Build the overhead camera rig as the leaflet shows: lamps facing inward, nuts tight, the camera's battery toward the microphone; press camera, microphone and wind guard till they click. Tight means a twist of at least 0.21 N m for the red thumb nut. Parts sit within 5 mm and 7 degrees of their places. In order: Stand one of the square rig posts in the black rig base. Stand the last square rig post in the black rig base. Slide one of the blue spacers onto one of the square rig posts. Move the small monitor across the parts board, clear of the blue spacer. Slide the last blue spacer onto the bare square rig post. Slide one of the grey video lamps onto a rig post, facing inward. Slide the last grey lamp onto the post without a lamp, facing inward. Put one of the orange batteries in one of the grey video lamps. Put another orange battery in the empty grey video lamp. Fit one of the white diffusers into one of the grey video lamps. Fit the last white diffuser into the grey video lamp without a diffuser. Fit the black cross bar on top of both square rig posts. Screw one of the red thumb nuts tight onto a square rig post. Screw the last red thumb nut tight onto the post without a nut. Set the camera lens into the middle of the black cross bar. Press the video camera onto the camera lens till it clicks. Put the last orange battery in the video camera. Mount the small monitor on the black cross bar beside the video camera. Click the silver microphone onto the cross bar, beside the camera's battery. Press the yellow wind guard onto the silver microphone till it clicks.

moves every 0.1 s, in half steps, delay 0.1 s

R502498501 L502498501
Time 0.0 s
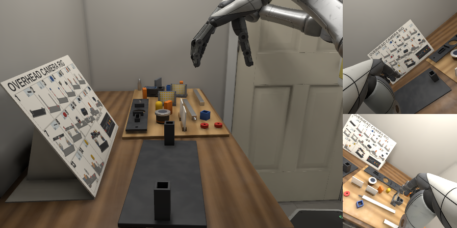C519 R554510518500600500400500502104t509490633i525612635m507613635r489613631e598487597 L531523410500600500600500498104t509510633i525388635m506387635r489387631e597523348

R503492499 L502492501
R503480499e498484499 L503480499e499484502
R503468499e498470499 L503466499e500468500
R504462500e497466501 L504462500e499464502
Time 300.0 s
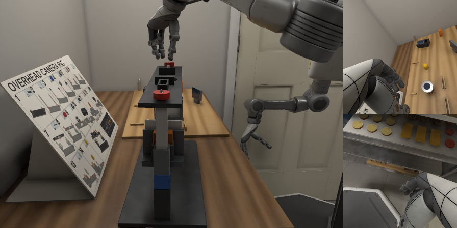C519 R606655547552578466419558509104t509490633i525612635m507613635r489613631e685598584 L495530462501600499566498425037t514476634i525423635m507423635r489457571e569502381

L497580561502478504500
L497584556502480504500
L497588552503482502500e470512519
L497590549503482502500e462568522
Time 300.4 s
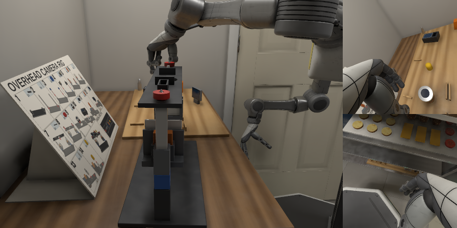C519 R606655548552578466419558509104t509490633i525612635m507613635r489613631e685598584 L493550475501600499578499438037t514476634i525423635m507423635r489456571e563497385

L496586546503482502500e462604529
L498574543501486503500e467598532
L501558538501490503500e476578530
L502544529501492503500e486566524
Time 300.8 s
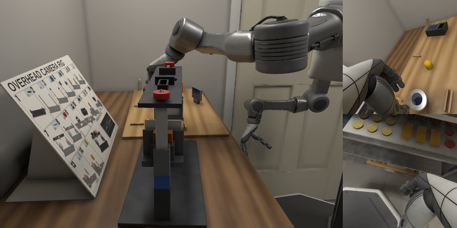C519 R606655547552578466419558509104t509490633i525612635m507613635r489613631e685598584 L492564483501600500584499445037t514476634i525423635m507423635r489456571e556516391

L502528517500494500500e494546515
L502510508e495518509
L503502502
hold
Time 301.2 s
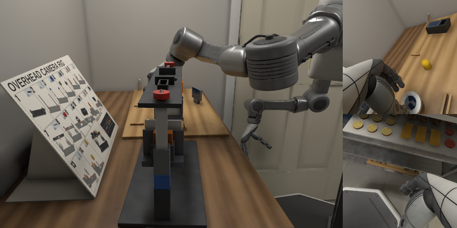C519 R606655547552578466419558509104t509490633i525612635m507613635r489613631e685598584 L492568485501600500585499448037t514476634i525423635m507423635r489456571e555522393

hold
Lt499504500i500497500m500496500
L503496499501498503500t499507500i500493500m500493500
Lt498510500i500490500m500490500
L503498499500500500500t498510500i500489500m500490500
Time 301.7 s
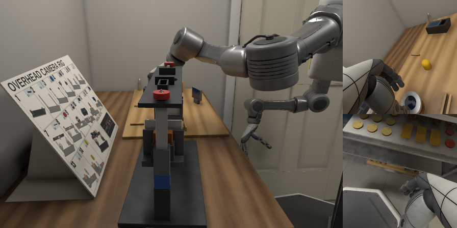C519 R606655548552578466419558509104t509490633i525612635m507613635r489613631e685598584 L492568485500600500586500448047t513481634i525418635m507417635r489456571e556522393

L502498501t498511500i500489500m500489500
hold
hold
L504500500
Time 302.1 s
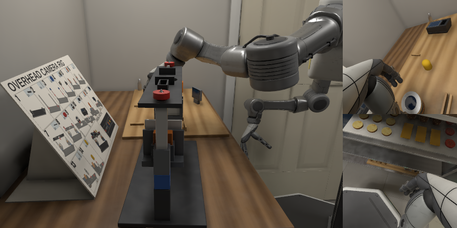C519 R606655547552578466419558509104t509490633i525612635m507613635r489613631e685598584 L492568485500600500585500448071t511493634i525406635m507405635r489456571e555522393

L503514499
L503532499
L503540499
L502538501
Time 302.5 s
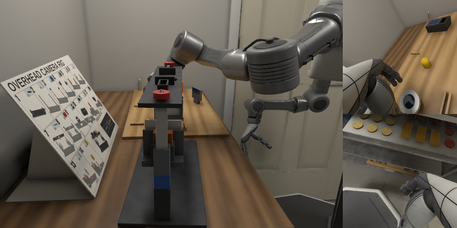C519 R606655547552578466419558509104t509490633i525612635m507613635r489613631e685598584 L492573485500600500585500448072t511493634i525405635m507405635r489456571e556526393

L502528501
L503520499
L503510499
hold
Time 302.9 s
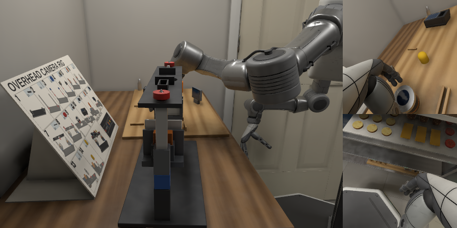C519 R606655547552578466419558509104t509490633i525612635m507613635r489613631e685598584 L492579485500600500585500448072t511493634i525405635m507405635r489456571e557530394

hold
Li500502500m500502500
Lt501496500i500505500m500505500
Lt501497500
Lt501497500i500505500m500505500
Lt501497500i500505500m500505500
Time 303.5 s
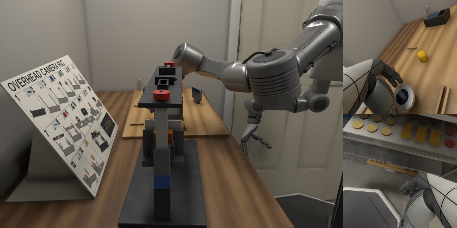C519 R606655547552578466419558509104t509490633i525612635m507613635r489613631e685598584 L492580485500600500585500448065t512491634i525410635m507409635r489456571e557530394

Lt501497500i500505500m500505500
Lt501496500i500505500m500505500
Lt501496500i500505500m500505500
Lt501496500i500505500m500505500
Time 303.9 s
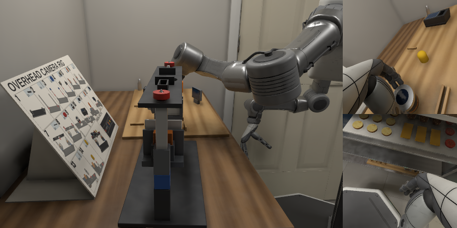C519 R606655547552578466419558509104t509490633i525612635m507613635r489613631e685598584 L492580485500600500585500448054t513486634i525416635m507416635r489456571e557530394

Lt501496500i500499500m501500500
Lt500495500i500502500m500501500
Lt501488498i500505499m500505498r500500498
Lt501482497i499510498m499509497r500500497
Lt501482497m500509497r500500497
Lt501481497i499511499m500510498r500500497
Lt501481497r500500497
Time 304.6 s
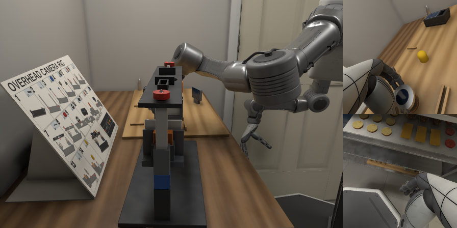C519 R606655547552578466419558509104t509490633i525612635m507613635r489613631e685598584 L492580485500600500585500448050t513484634i525418635m507418635r489456568e557530394

Lt501481497r500500497
Lt501481497r500499497
Lt501480497r500499497
L503496499t501480497r500499497
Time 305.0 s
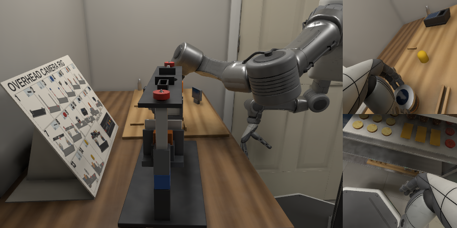C519 R606655547552578466419558509104t509490633i525612635m507613635r489613631e685598584 L492580485500600500585500448050t513484634i526418636m507418635r489456564e557530394

L503484499t501480497
L503468502t501480497r500499498
L503450502t501480497
L503432499t501480497r500498499
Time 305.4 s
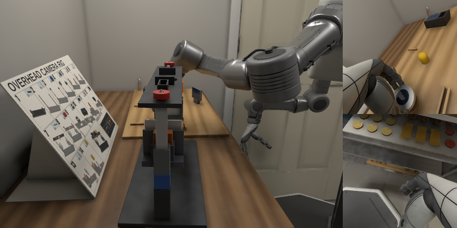C519 R606655547552578466419558509104t509490633i525612635m507613635r489613631e685598584 L492575485500600500585500448050t513484634i526418636m507418635r489455561e556526393

L501412498t501480497
L500398493t501480497
L494398478t501480497
L487402462t501480497
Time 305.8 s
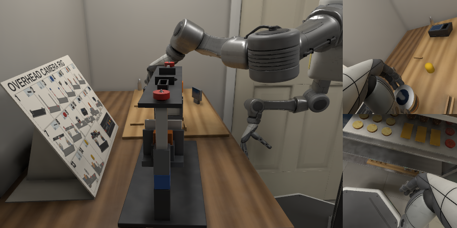C519 R606655547552578466419558509104t509490633i525612635m507613635r489613631e685598584 L492557483500600500585500448050t513484634i526418636m507418635r489453560e556511391

L481414445t501480497
L476424430t501480497
L474432422t501480497e535444479
L473438419t501480497e531486479
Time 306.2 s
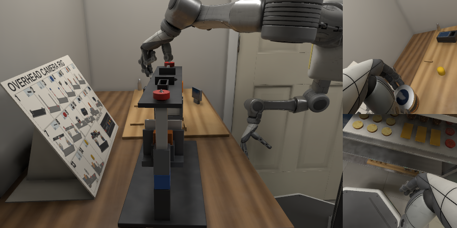C519 R606655547552578466419558509104t509490633i525612635m507613635r489613631e685598584 L486539470500600500585500448050t513484634i526418636m507418635r489453560e563494385

L470444417t501480497
L472446417t501480497
L479444413t501480497
L487446411t501480497
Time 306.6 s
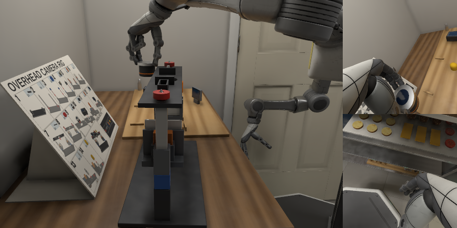C519 R606655547552578466419558509104t509490633i525612635m507613635r489613631e685598584 L480527452500600501585501448050t513484634i526418636m507418635r489453560e567498382

L501450408t501480497
L515454407t501480497
L527460407t501480497
L538464408t502480497
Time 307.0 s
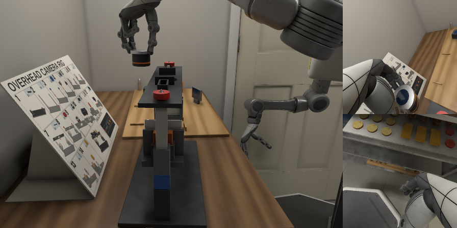C519 R606655547552578466419558509104t509490633i525612635m507613635r489613631e685598584 L481516432499600501585501448050t513484634i526418636m507418635r489453560e572506379

L545468411t502480497
L550472411t502480497
L550476411t502480497
L551486414t502480497e528524488
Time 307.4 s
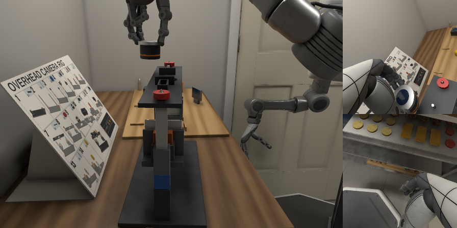C519 R606655547552578466419558509104t509490633i525612635m507613635r489613631e685598584 L490510412499600501585502448050t513484634i526418636m507418635r489453560e578514376

L540510431t502480497e529528489
L528532452498500499500t502480497e526530492
L515542474t502480497
L507538492t502480497
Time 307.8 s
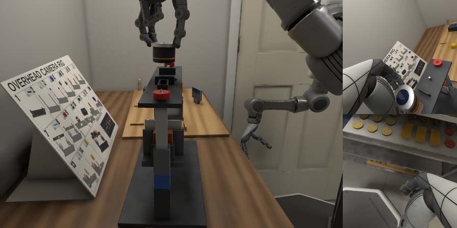C519 R606655547552578466419558509104t509490633i525612635m507613635r489613631e685598584 L497513399499600501585501448050t513484634i526418636m507418635r489453560e584521374

L503522502t502480497
L503506502498500499500t502480497
Lt502480497
Lt502480497
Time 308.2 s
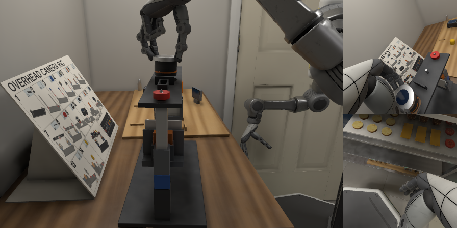C519 R606655547552578466419558509104t509490633i525612635m507613635r489613631e685598584 L497518399499600500585501448050t513484634i526418636m507418635r489453560e584522374

L504498500t502480497
L503502499501500498500t502480497
L504504498502500497500t502480497
L504506498504500498500t502480497
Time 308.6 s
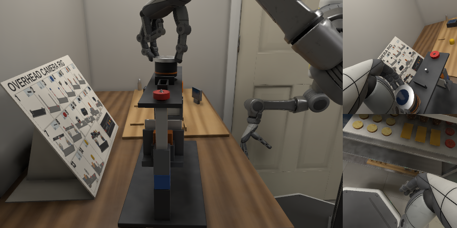C519 R606655547552578466419558509104t509490633i525612635m507613635r489613631e685598584 L498519398501600501585500448050t513484634i526418636m507418635r489453560e584522374

L503508499t502480497
L504508500501500498500t502480497
L503506502t502480497
L503506502t502480497
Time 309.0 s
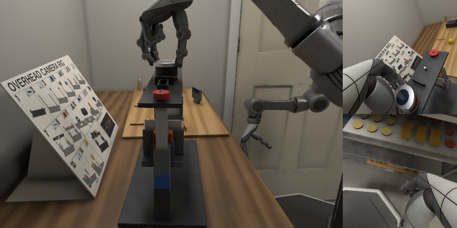C519 R606655547552578466419558509104t509490633i525612635m507613635r489613631e685598584 L498521398502600502585499448050t513484634i526418636m507418635r489453560e585524374

L504508500t502480497
L503508499t502480497
L502508501t502480497
L503506502t502480497
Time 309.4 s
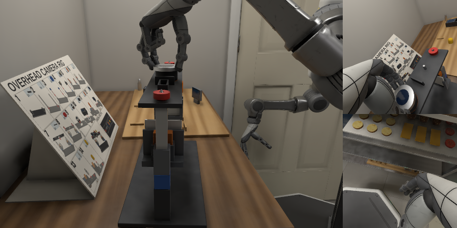C519 R606655547552578466419558509104t509490633i525612635m507613635r489613631e685598584 L498524398502600502585499448050t513484634i526418636m507418635r489453560e586525375

L504506500t502480497
L504506500t502480497
L503508502t502480497
L502508501t502480497
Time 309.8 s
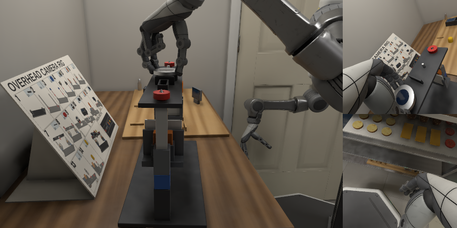C519 R606655547552578466419558509104t509490633i525612635m507613635r489613631e685598584 L498526398502600502585499448050t513484634i526418636m507418635r489453560e586527375

L503508499t502480497
L504506500t502480497
L504506500t502480497
L503506502t502480497
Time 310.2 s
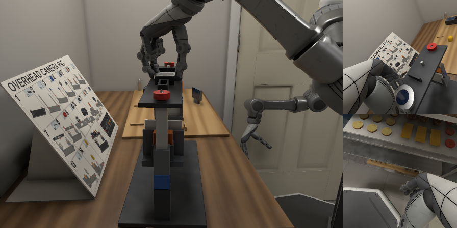C519 R606655547552578466419558509104t509490633i525612635m507613635r489613631e685598584 L498528398502600502585499448050t513484634i526418636m507418635r489453560e587528375

Lt502480497
L503496499500500500500t502480497i499510498
Lt502480497
Lt502480497
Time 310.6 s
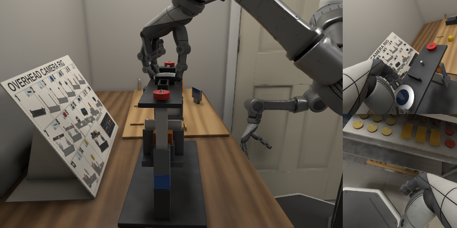C519 R606655547552578466419558509104t509490633i525612635m507613635r489613631e685598584 L498528398502600502585500448050t513484634i526418636m507418635r489453560e587528375

Lt502480497
Lt502480497
Lt502480497
L503498502t502483498i499509499m500507499
Lt501493500i499504500m500503500
L504496500t500501500i500499500m500499500
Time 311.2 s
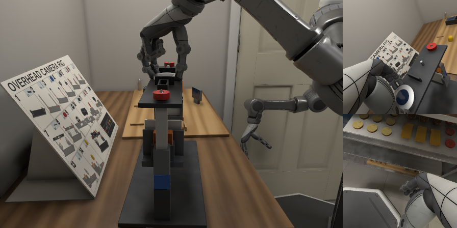C519 R606655547552578466419558509104t509490633i525612635m507613635r489613631e685598584 L498528398502600502585500448050t513485634i526418636m507418635r489453560e587528375

hold
L502494501i500499500m500499500
L502478501t500501500i500499500m500499500
L503460502t500502500i500498500m500498500
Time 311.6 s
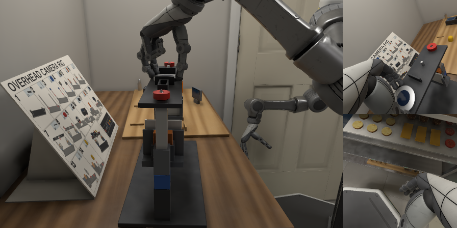C519 R606655547552578466419558509104t509490633i525612635m507613635r489613631e685598584 L498526398502600502585500448053t513486634i526416636m507417635r489453560e586527375

L497446512500504500500t499505500i500493500m500493500r500502504
L490442529499508502500i500493500m500492500r500501505
L477462556498516503500t500502500r500501506
L467488580500522504500r500501506
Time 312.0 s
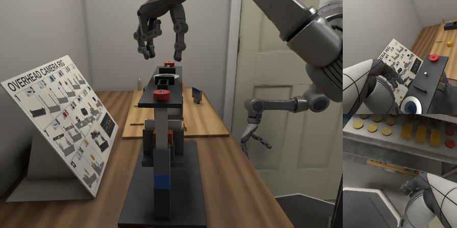C519 R606655547552578466419558509104t509490633i525612635m507613635r489613631e685598584 L495517404501600501581500442065t512490634i526409636m507409635r489454565e580519376

L459504594500526504500
L458510596501526505500r500502504
L459510597501526505500
L460510595501526505500
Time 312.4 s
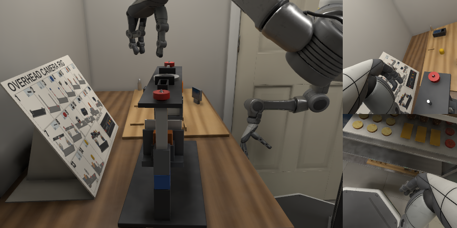C519 R606655547552578466419558509104t509490633i525612635m507613635r489613631e685598584 L483519427499600500567501426065t512490634i526409636m507408635r489457571e571513380

L459510594503526506500e458460524
L458512596503528506500e456458528
L460512595503526506500e448468537
L459512594505526507500e440488546
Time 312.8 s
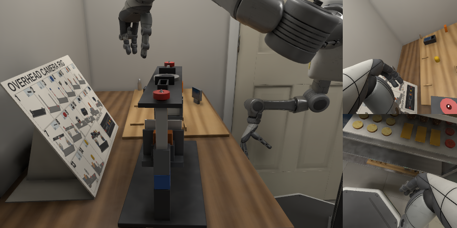C519 R606655547552578466419558509104t509490633i525612635m507613635r489613631e685598584 L475521446497600501552503415065t512490634i526409636m507408635r489457571e560503386

L457512593505526507500e434512554
L458512596505526507500e428532567
L458512599503526506500
L458512599503526506500
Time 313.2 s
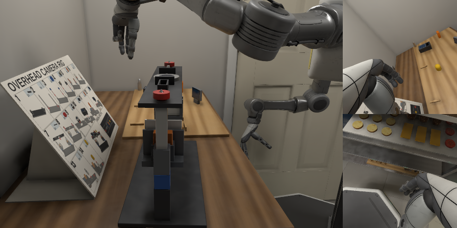C519 R606655547552578466419558509104t509490633i525612635m507613635r489613631e685598584 L465525465494600504535506406065t512490634i526409636m507408635r489457571e545507401

L458512599503528506500
L458510599503528506500
L461510598504526505500
L461510598504526505500
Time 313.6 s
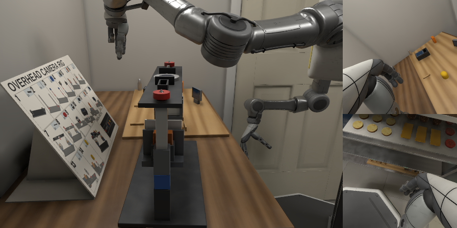C519 R606655548552578466419558509104t509490633i525612635m507613635r489613631e685598584 L455527486493599508515509401065t512490634i526409636m507408635r489457571e531512422

L459512597503526506500
L461514598501524505500
L471518601501522505500
L483522604500520504500
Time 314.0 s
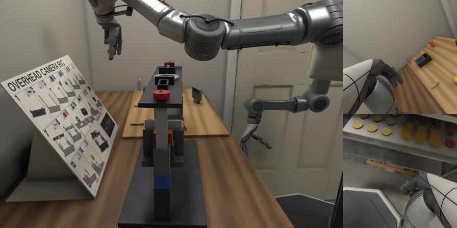C519 R606655548552578466419558509104t509490633i525612635m507613635r489613631e685598584 L446531507492599511496511401065t512490634i526409636m507408635r489457571e522510447

L500528602499516502500
L516532600499512502500
L531538593497506501500
L543540588496500500500
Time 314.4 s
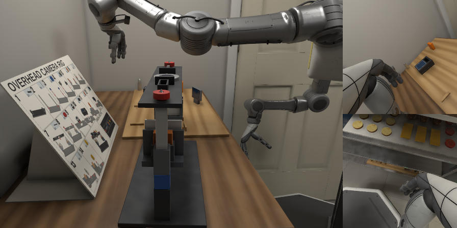C519 R606655548552578466419558509104t509490633i525612635m507613635r489613631e685598584 L449540531494599510487509401065t512490634i526409636m507408635r489457571e521512463

L550542585497498498500
L554544582497498498500e505538524
L554544582495498497500e506530529
L552542581495498497500
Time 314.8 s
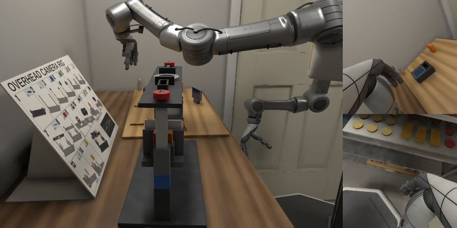C519 R606655547552578466419558509104t509490633i525612635m507613635r489613631e685598584 L460550549496600506489505401065t512490634i526409636m507408635r489457571e522520468

L554542582497498498500
L553544580497498498500
L551544579495498497500
L551544579495496497500
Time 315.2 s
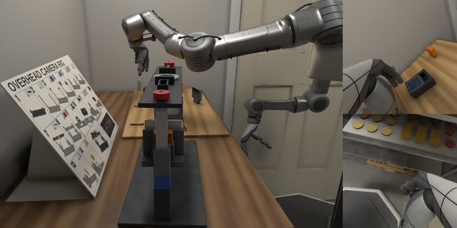C519 R606655547552578466419558509104t509490633i525612635m507613635r489613631e685598584 L469559564498600502490502400065t512490634i526409636m507408635r489457571e524526477

L546540571
L538538557498498499500
L526538539
L514536520498500499500
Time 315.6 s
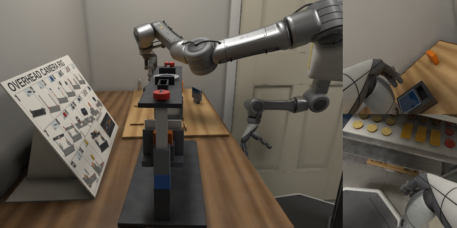C519 R606655548552578466419558509104t509490633i525612635m507613635r489613631e685598584 L477568577499600500492500400065t512490634i526409636m507408635r489457571e527531486

L508522507
hold
hold
hold
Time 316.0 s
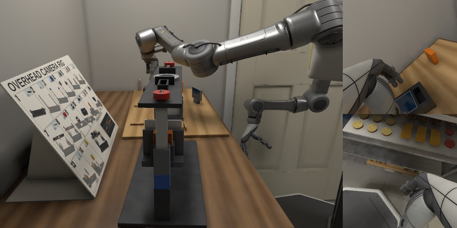C519 R606655548552578466419558509104t509490633i525612635m507613635r489613631e685598584 L478571578500600500492500400065t512490634i526409636m507408635r489457571e528532487

hold
Le506508513
Le515522522
Le521530531
Le523528536
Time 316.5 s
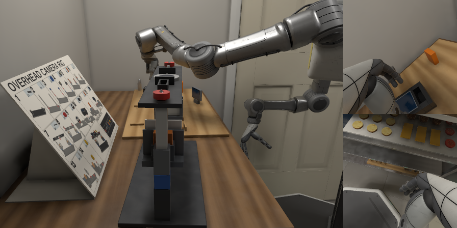C519 R606655548552578466419558509104t509490633i525612635m507613635r489613631e685598584 L478571578500600500492500400065t512490634i526409636m507408635r489457571e530537490

Le524524537
L503500499
hold
hold
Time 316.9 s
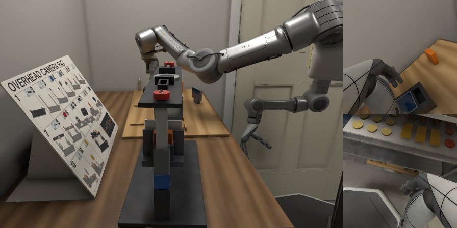C519 R606655548552578466419558509104t509490633i525612635m507613635r489613631e685598584 L478572578500600500492500400065t512490634i526409636m507408635r489457571e533540494

L503514499t500502500i500498500m500498500
L504532498t499505500i500495500m500495500
L502540497i500495500
L501538498
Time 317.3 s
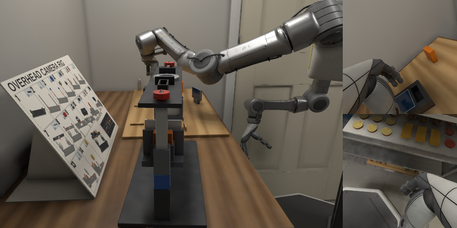C519 R606655548552578466419558509104t509490633i525612635m507613635r489613631e685598584 L478576578500600500492500400072t511493634i526405636m507405635r489457571e534542494

L502530497
L504520498
L503508499
hold
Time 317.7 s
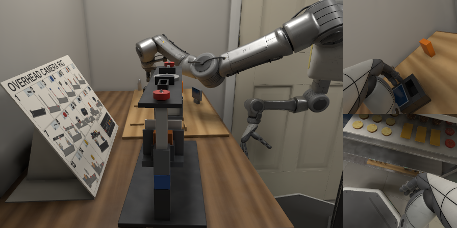C519 R606655548552578466419558509104t509490633i525612635m507613635r489613631e685598584 L478583578500600500492500400075t511495634i526404636m507403635r489457571e535544494

L503498499
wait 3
Lt500497500i500502500m500504500
Lt501496500i500504500m500505500
Lm500505500
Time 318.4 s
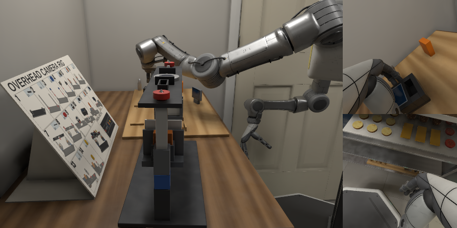C519 R606655548552578466419558509104t509490633i525612635m507613635r489613631e685598584 L478583578500600500492500400072t511493634i526405636m507405635r489457571e535544494

Lt501496500i500504500m500505500
Lt501496500i500504500m500505500
Lt501496500i500504500m500505500
Lt501496500i500504500m500505500
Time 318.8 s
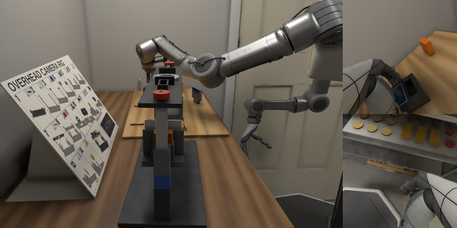C519 R606655548552578466419558509104t509490633i525612635m507613635r489613631e685598584 L478583578500600500492500400061t512488634i526410636m507412635r489457571e535544494

Lt501496500i500505500m500505500
Lt501496500i500505500m500501500
Lt500501500i500505500
Lt500495500i499502500m500503500
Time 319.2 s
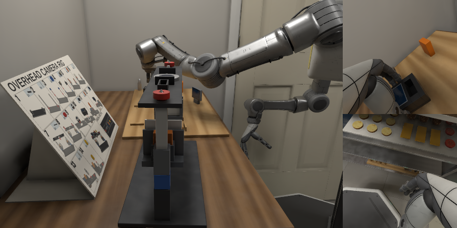C519 R606655548552578466419558509104t509490633i525612635m507613635r489613631e685598584 L478583578500600500492500400053t513485634i526415636m507415635r489456570e535544494

Lt501485498i499506499m500508498r500499498
Lt502475496i499511498m500512497r500500497
Lt502473495i499513498m499513497r500500497
Lt502473495i499514498m499515497r500500497
Lt502473495r500500497
Lt502473495r500500497
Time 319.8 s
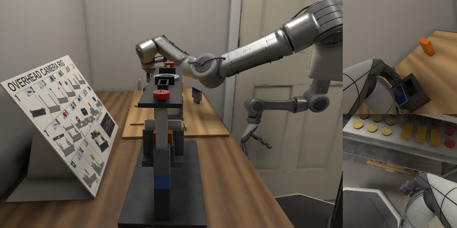C519 R606655548552578466419558509104t509490633i525612635m507613635r489613631e685598584 L478583578500600500492500400052t513485634i526416635m507416636r489456566e535544494

Lt502473495m500514496r500499497
Lt502473495r500499497
Lt502473495r500499497
Lt502473495
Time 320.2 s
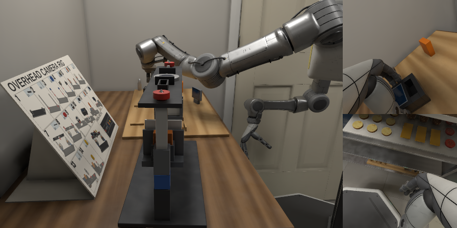C519 R606655548552578466419558509104t509490633i525612635m507613635r489613631e685598584 L478583578500600500492500400052t513485634i526416635m507416635r489455563e535544494

L502496497t502472495r500499498
Lt502472495
Lt502472495r500498499
Lt502473495
Lt502473495
Lt502473495
